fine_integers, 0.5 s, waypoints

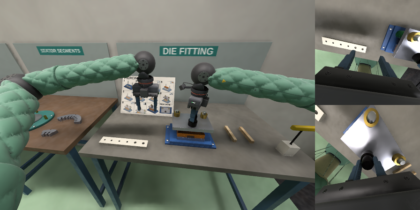R 598 -92 169, 2 0 -100, 91 -42 2, 34. L 583 137 207, 0 0 -100, 5 -100 0, 70. Base. Camera 152 15 473, 86 14 -49, 16 -99 0
59810,-9231,16946,26353,16889,295,3394,58328,13740,20683,31401,735,23,6981,0,0,0

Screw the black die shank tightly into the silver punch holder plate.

59765,-9263,16906,29277,11207,301,23,58333,13732,20685,31410,734,27,6981,4,-1,3
